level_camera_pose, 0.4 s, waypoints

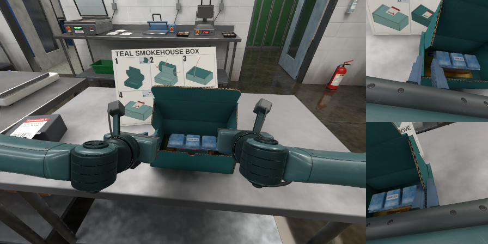R 143 296 362, 9 45 89, 99 2 -11, 2. L -92 299 348, 21 47 86, 97 -1 -23, 18. Base. Head 5 36. Camera 412, 0 58 81, 100 0 0
R536574340509545589599502489002 L477575337521547586597499477018 B500500500 E500500

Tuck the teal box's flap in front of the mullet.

R536574340508546588599503489000 L465565341544558569584502445018
